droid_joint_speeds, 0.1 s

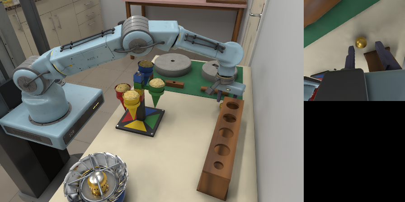R joints -14 64 16 50 -39 79 -70, 711 242 41, 1 0 -100, 96 -26 1, 46. Torso joints 468. Base. Camera 687 -497 568, -27 75 -61, 95 32 -3

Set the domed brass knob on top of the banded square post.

[0.02, 0.05, 0.01, 0.08, 0.03, -0.16, 0.07, 0.36, 0.001, 0.000, 0.000, 0.00]
